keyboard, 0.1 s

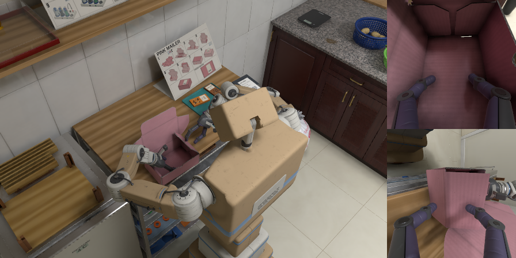R -8 1380 1159, -59 70 -41, -57 -72 -40, 57, tips 0 -38 146, 0 36 146. L -118 1466 1079, 47 79 39, 64 0 -77, 65, tips 0 42 146, 0 -40 146. Base. Camera 1484, 0 75 67, 100 0 0

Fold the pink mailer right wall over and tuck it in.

R> a4 f6 s4 i2 l3 L> z19
